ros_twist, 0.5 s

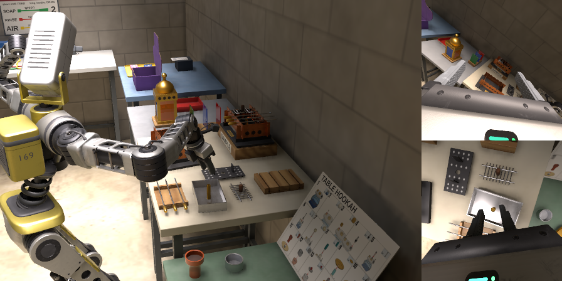R 464 -321 968, 42 3 -91, 7 -100 0, 34. L 253 277 1300, 97 -5 -23, 2 -96 29, 110. Base. Camera -352 -1466 1705, 54 74 -41, 81 -59 -1

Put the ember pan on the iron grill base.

right_twist: {linear: {x: 0.007, y: 0.004, z: -0.049}, angular: {x: 0.01, y: -0.01, z: 0.02}}
right_gripper: {position: 0.034}
left_twist: {linear: {x: 0.000, y: 0.000, z: 0.000}, angular: {x: 0.00, y: 0.00, z: 0.00}}
left_gripper: {position: 0.110}
cmd_vel: {linear: {x: 0.000, y: 0.000}, angular: {z: 0.000}}
